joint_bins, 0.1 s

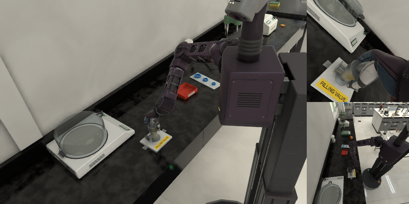R joints 67 49 -117 110 18 -71 121, 433 -213 98, -1 1 -100, 88 -47 -1, 56, tips 13 3 105, 18 71 105, 3 71 106, -11 71 102, -23 69 91. Torso joints 841. Base. Camera 169 693 970, 21 -77 -60, -98 -18 -10

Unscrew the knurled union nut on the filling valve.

133 124 122 126 135 125 139 146 128 134 128 128 126 128 128 128 128 128 127 128 128 128 128 128 128 128 128
